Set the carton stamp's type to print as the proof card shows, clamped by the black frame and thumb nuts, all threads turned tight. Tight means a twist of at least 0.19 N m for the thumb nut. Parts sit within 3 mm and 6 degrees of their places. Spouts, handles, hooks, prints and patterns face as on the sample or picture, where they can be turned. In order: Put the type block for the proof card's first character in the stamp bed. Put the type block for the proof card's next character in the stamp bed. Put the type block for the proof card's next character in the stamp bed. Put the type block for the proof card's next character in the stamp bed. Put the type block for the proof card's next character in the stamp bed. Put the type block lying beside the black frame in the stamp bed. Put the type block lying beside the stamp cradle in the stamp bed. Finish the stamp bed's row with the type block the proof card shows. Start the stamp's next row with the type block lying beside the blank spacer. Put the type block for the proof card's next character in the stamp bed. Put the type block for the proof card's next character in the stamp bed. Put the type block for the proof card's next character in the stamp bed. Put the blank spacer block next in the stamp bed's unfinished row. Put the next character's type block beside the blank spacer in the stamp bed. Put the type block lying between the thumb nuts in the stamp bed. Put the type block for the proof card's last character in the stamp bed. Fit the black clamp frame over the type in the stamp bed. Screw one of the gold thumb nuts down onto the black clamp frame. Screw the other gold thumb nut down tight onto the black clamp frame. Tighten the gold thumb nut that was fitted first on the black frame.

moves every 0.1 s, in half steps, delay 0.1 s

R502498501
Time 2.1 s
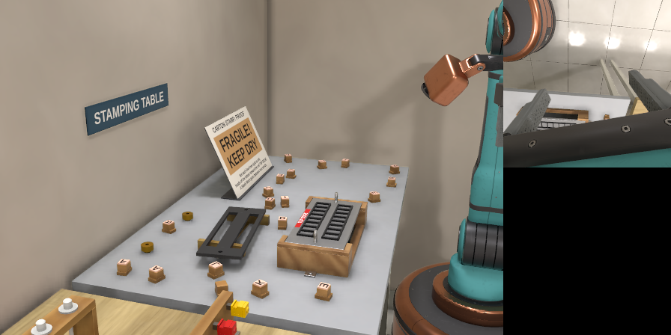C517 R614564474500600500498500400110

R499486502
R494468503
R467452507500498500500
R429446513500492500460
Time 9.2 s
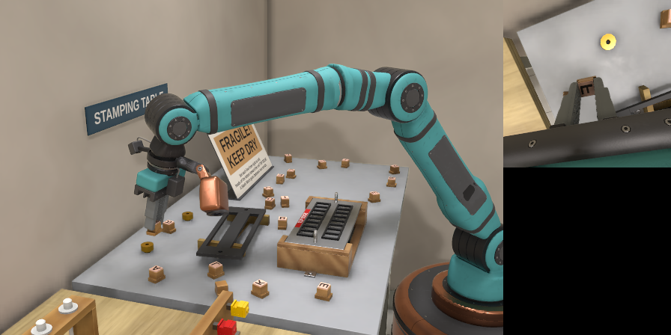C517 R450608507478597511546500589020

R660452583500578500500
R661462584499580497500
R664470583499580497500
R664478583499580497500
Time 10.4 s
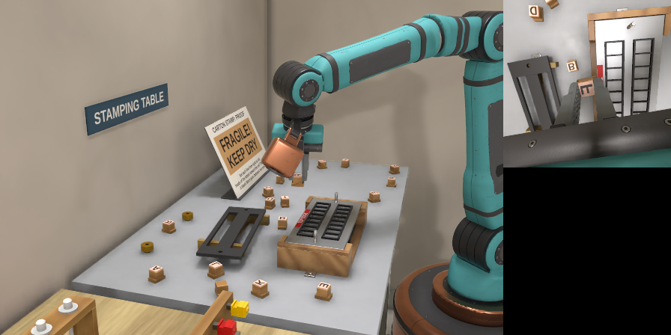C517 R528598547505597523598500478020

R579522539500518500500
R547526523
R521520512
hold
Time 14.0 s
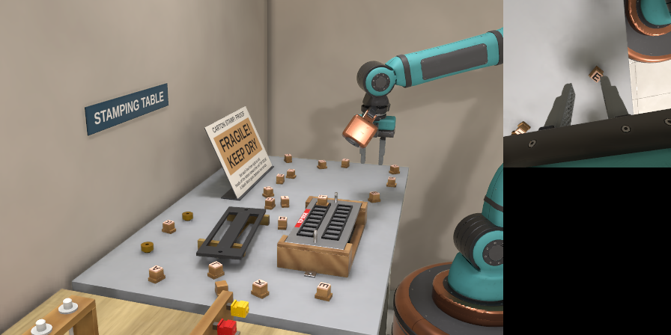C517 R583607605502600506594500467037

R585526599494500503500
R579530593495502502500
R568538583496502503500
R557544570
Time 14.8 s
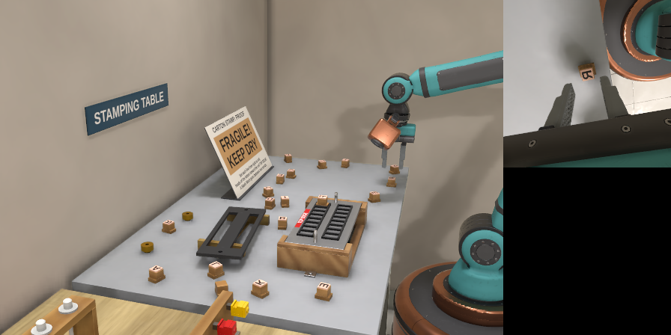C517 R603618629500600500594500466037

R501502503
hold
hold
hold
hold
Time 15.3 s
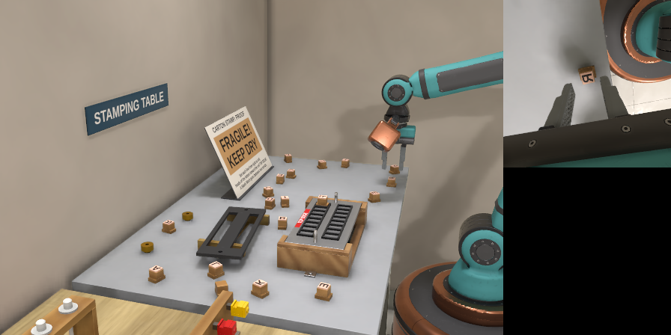C517 R603619629500600500594500466037

hold
R498500499
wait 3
R500502500
R502516501
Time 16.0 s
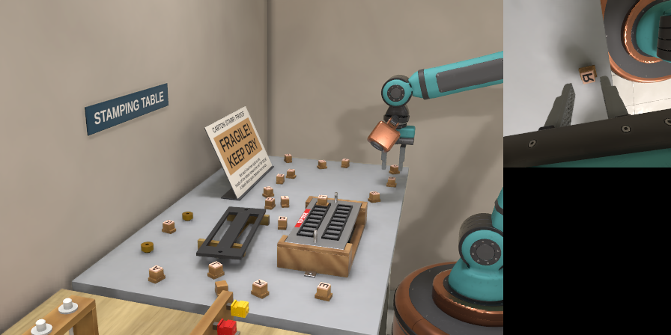C517 R603619629500600500594500466037

R502534501
R503548499
R503552499
R503540499
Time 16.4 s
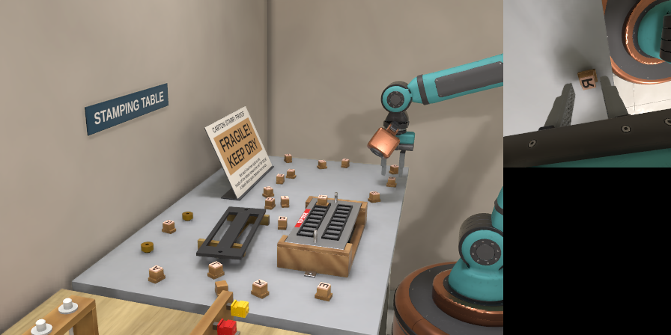C517 R603624629500600500594500466037

R502526501
hold
hold
R500500500
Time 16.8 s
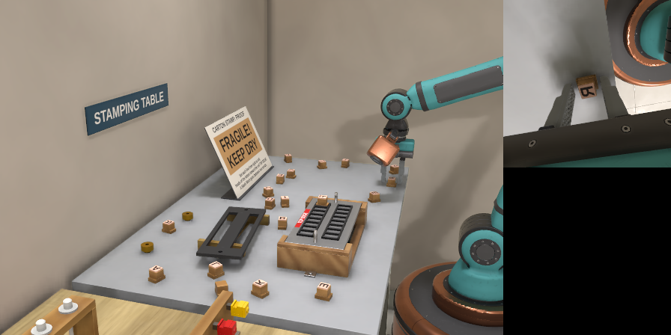C517 R603629629500600500594500466037

R500498500500500500477
hold
hold
hold
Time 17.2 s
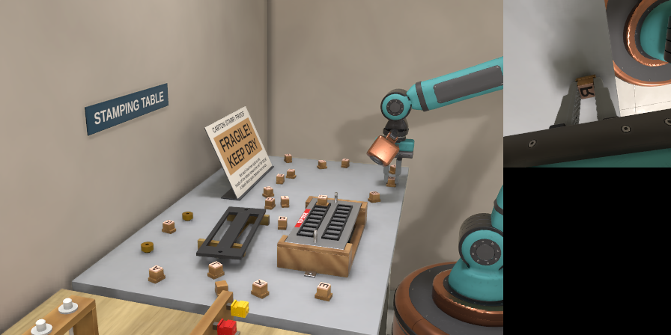C517 R603629629500600500594500466020

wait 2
R497480496
R492456489
R473426467
R451406439
R433406415
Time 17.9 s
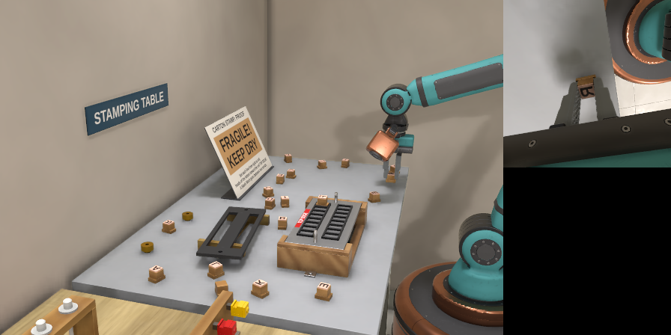C517 R602623627500600501594500466020

R422418400
R411434387
R404446376
R397458368
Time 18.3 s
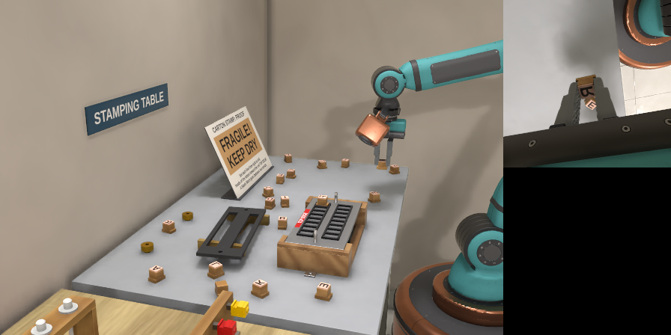C517 R590609612500600501594500466020

R395468363497498501500
R393476362
R393482362
R392488361
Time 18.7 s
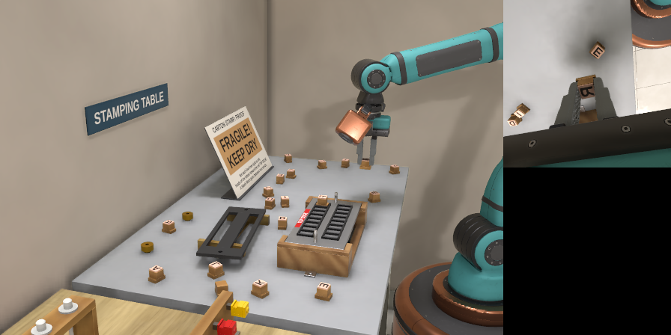C517 R573603591500600501594500467020

R393494359
R394498360
R395500363
R405506377
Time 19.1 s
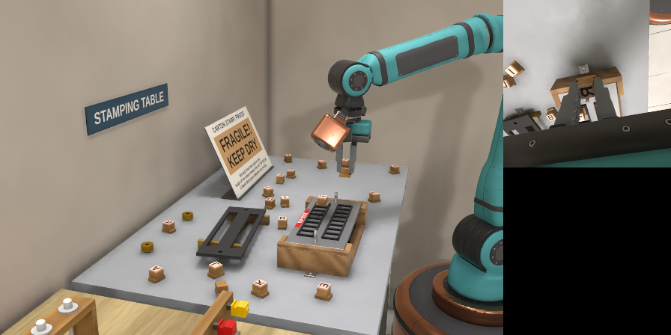C517 R556602568500600501594500467020

R418514396
R441522424
R464528453
R485524478
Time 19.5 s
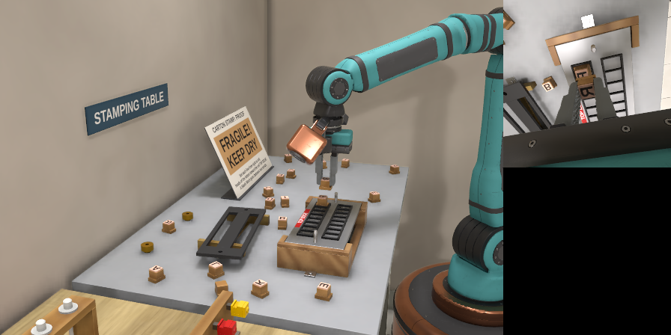C517 R541604550500600501594500467020

R495512493
hold
hold
hold
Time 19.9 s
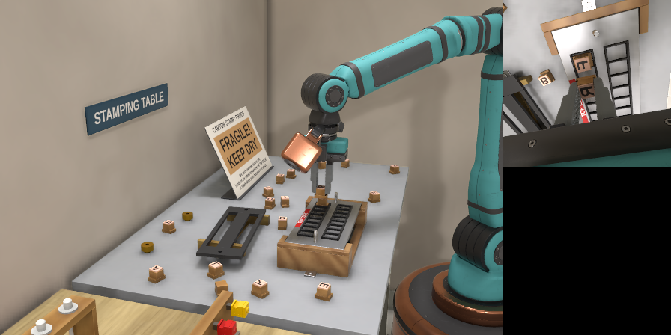C517 R539607547500600500594500467020

R502512501
R502524501
R502534501
R501536503
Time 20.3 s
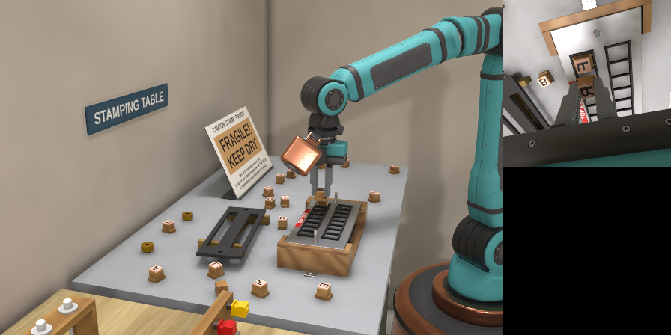C517 R539610547500600500594500467020

R501530503
R502522501
R504512502
R504506502500498500517
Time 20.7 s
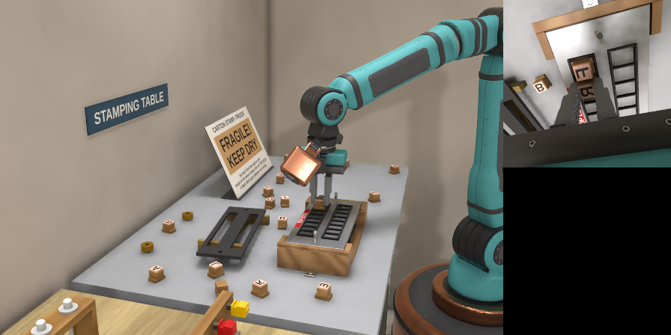C517 R539615547500600500594500467020

R502502501
hold
hold
hold
hold
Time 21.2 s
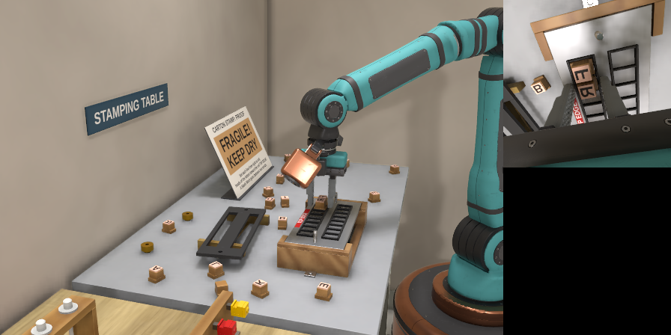C517 R539615547500600500595500468037

hold
hold
R503496504
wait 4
R500478500
R496458498
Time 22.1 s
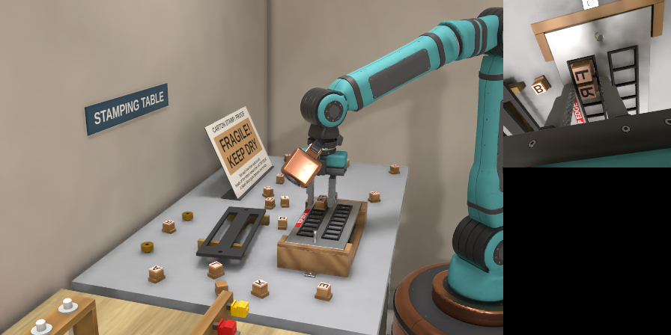C517 R539615548500600500595500468037

R478432486500496500500
R456422471500488500500
R419434449500474500500
R393456430500460500500
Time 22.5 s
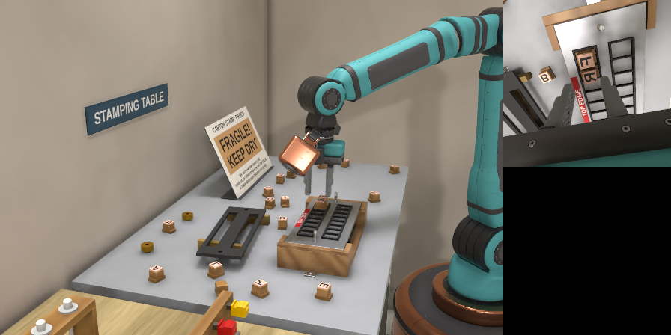C517 R536607546500600500595500470037

R373480419500448500500
R366492412500442500500
R361498412500438500500
R362502410499438502500
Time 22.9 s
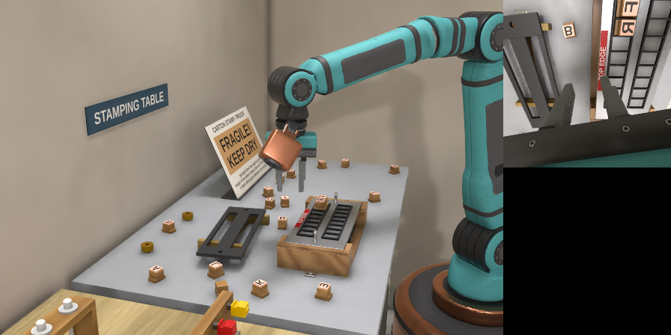C517 R517601533500600500600500495037

R362504410497438501500
R362508410497438501500
R361510412500438500500
R363516413500438500500
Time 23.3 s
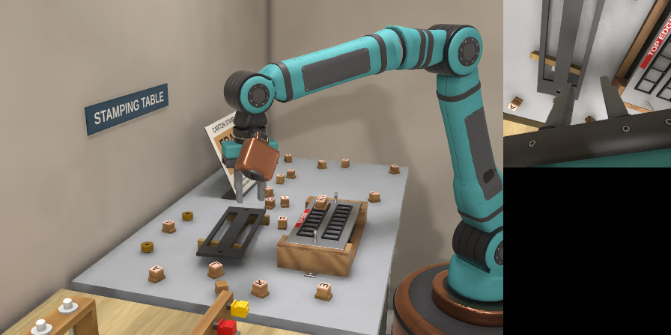C517 R494602518500600500595500530037

R363522413499440502500
R366528415499440502500
R370536417499444502500
R379544422499450502500
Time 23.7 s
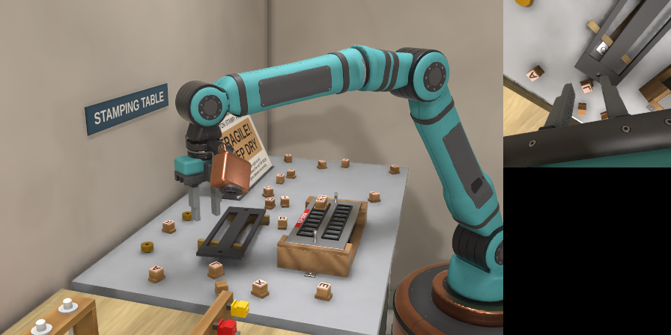C517 R472605504500600500579500561037

R397552434500462500500
R421554449500476500500
R449546468
R473536483499494502500
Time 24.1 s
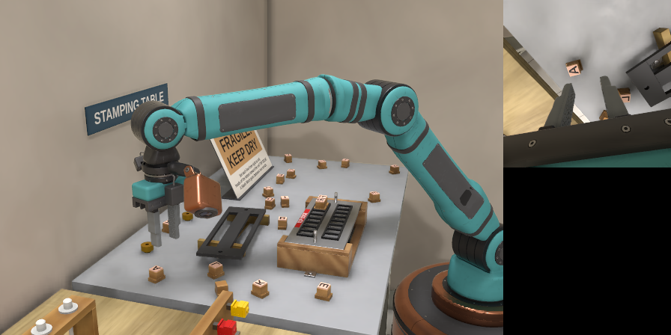C517 R454614492501600500562499578037

hold
R498508499
hold
hold
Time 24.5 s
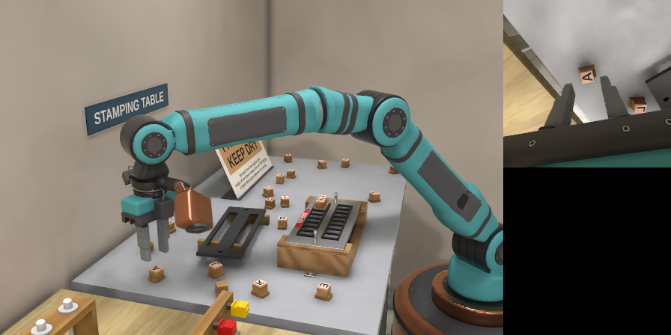C517 R450619490500600500560500580037

hold
hold
R501514503
R503532504
R503546504
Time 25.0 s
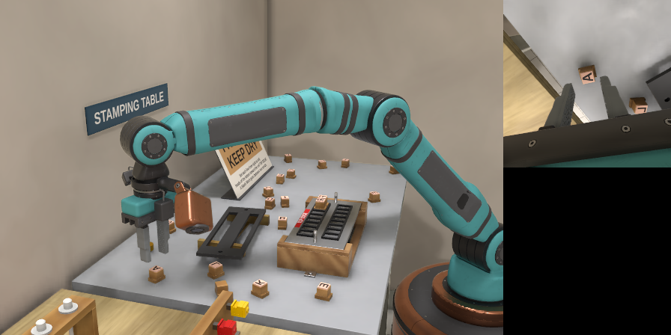C517 R450619490500600500560500580037

R504550502
R502538501
R502524501
hold
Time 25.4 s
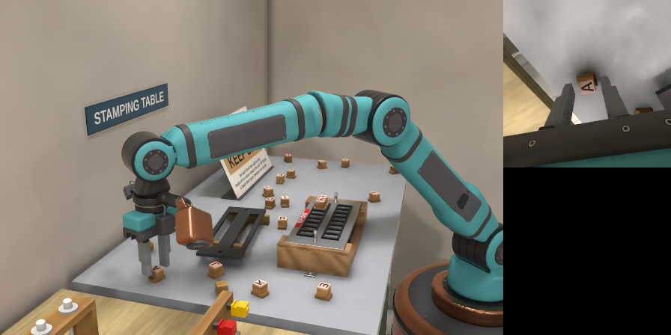C517 R450627490500600500560500580037

hold
hold
R504496502500500500477
hold
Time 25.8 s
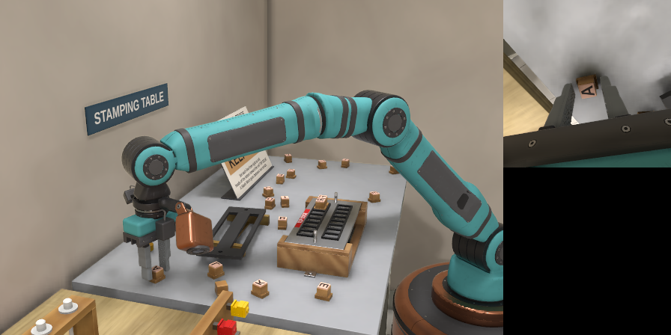C517 R450629490500600500560500580036

hold
hold
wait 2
R505478503
R514454508500502500500
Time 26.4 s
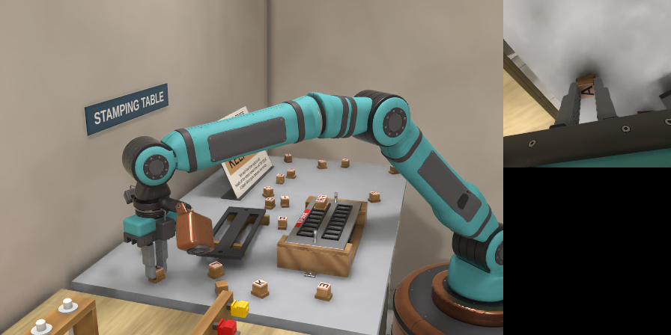C517 R450629490500600500560500580020

R539422524500510500500
R568402542500520500500
R600400559500538500500
R621410571500552500500
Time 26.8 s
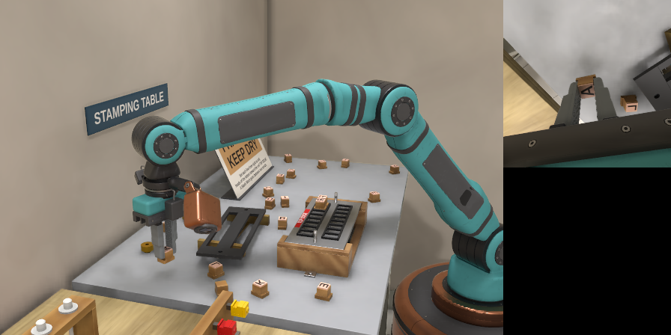C517 R457617494500600500565500576020

R635428579500562500500
R641444584500566500500
R646456587500566500500
R648466588500568500500
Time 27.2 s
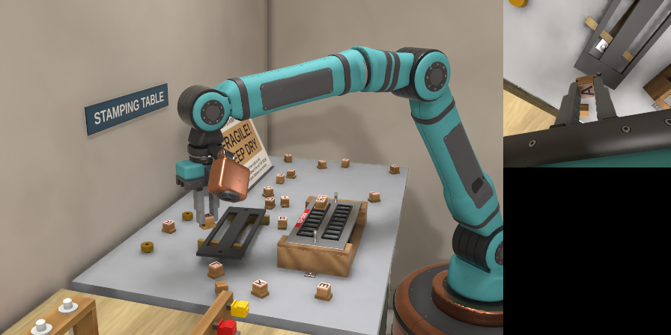C517 R478606506500600500587500549020

R650474589500568500500
R650482589498568499500
R650488589498568499500
R650492589500566500500
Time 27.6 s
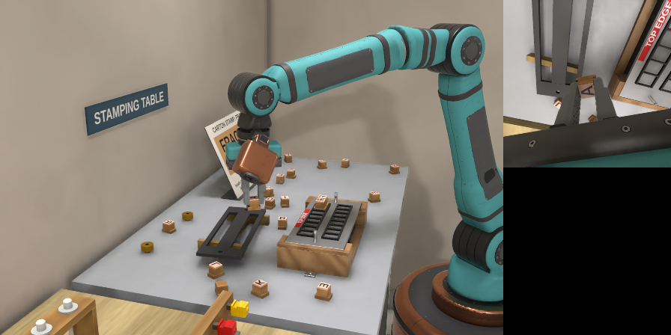C517 R502602521499600500599501512020

R648496588501564498500
R641498584501558498500
R626508574501544498500
R603516561500530500500
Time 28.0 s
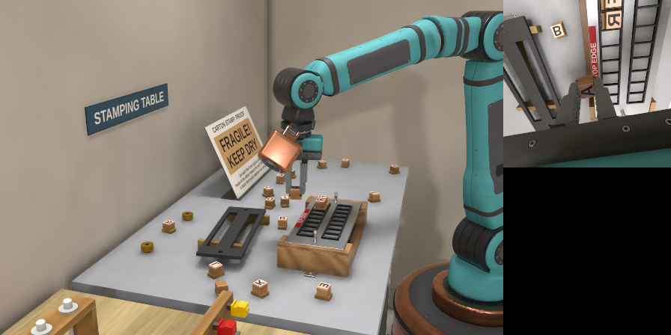C517 R525602535500600500597500477020

R571524541
R541524525
R519518511
hold
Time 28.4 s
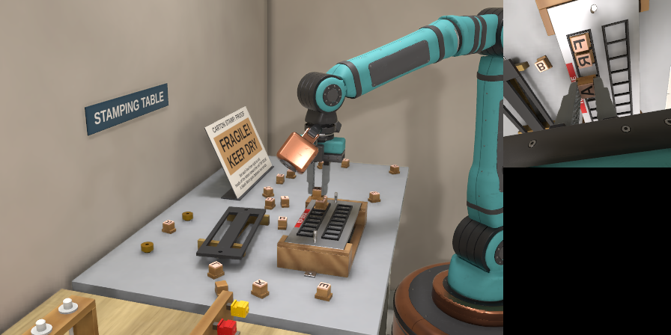C517 R537606541500600500595500468020

hold
hold
hold
R501510503
R501524503
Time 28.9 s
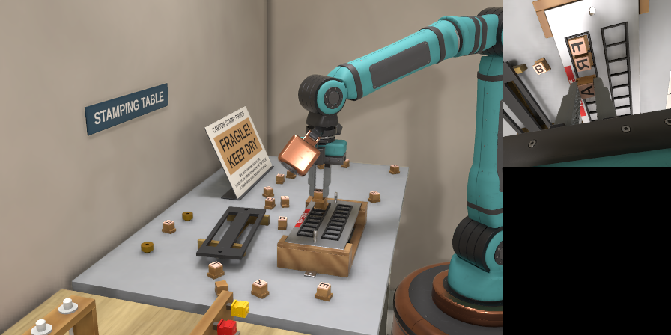C517 R537607541500600500595500468020

R501534503
R502536501
R502528501
R502522501
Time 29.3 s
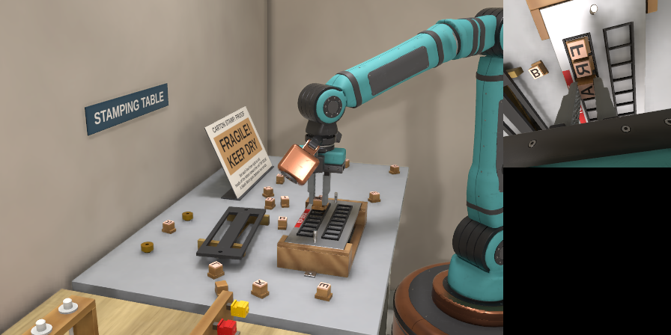C517 R537613541500600500595500468020

hold
R502506501500500500517
hold
hold
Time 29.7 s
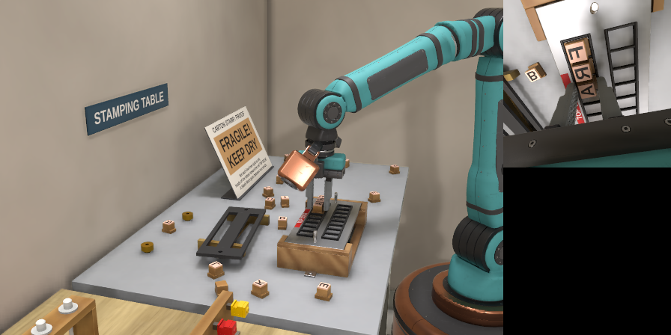C517 R537615541500600500595500468037

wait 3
R505478507
R509458521500502500500
R518434555500512500500
R525426596503526499503
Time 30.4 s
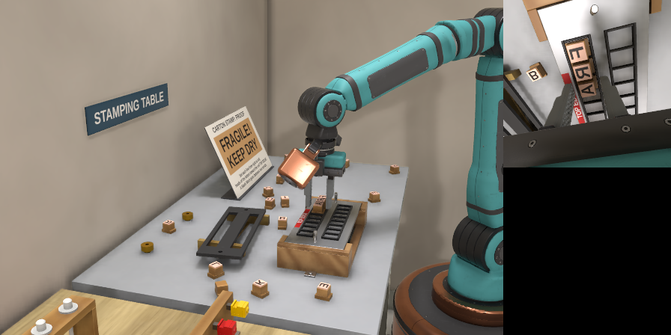C517 R537613542500600500595500468037

R524432632505554496500
R518444654507578495500
R502460663509602491500
R485468665510616490500
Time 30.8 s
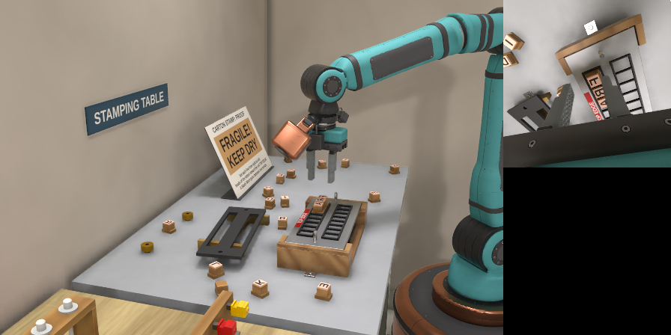C517 R541602560502600501584499446040

R468474663509624487500
R457476661508626486500
R460480660506628485500
R469484661504628484500
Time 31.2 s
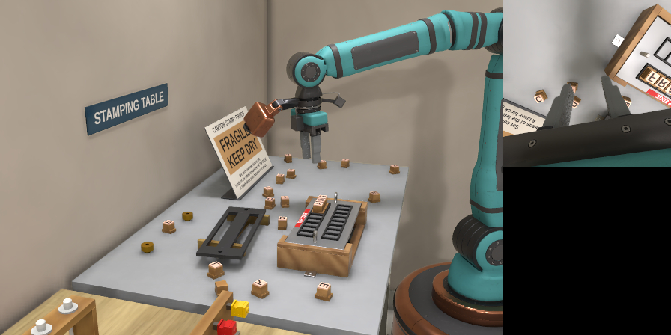C517 R536597586510600502532498405040

R486488663501628485500
R495490664499628486500
R501494665496628486500
R496496665493628487500
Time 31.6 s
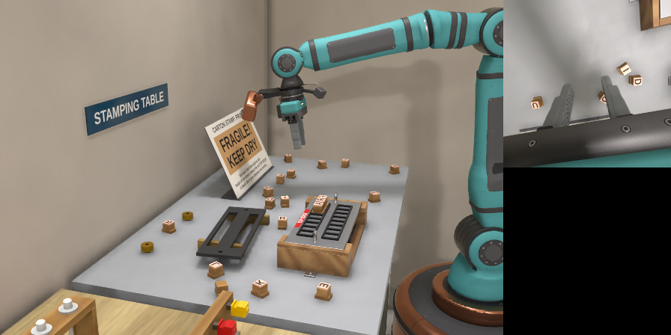C517 R532595612517598492460499408040

R490500663490628490500
R483502664489628492500
R472504663488628493500
R462506664489628496500
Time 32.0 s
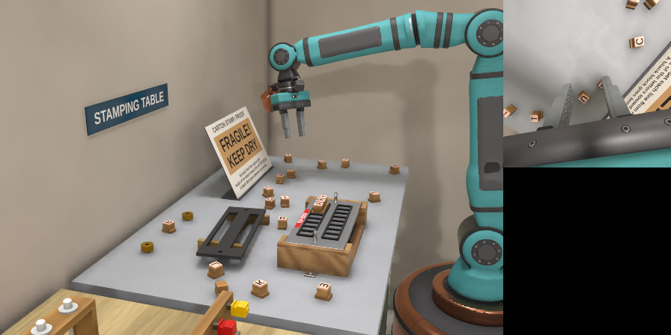C517 R531595639510596475409499458040

R450510662487628499500
R441514662487628502500
R433520659488628505500
R426530656489624508500
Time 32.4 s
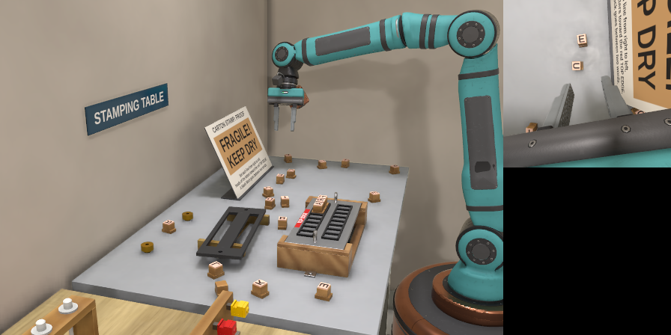C517 R523596665490594467404500528040

R423548645491610509500
R426566626493592508500
R438582587497566505500
R455588548500542504500
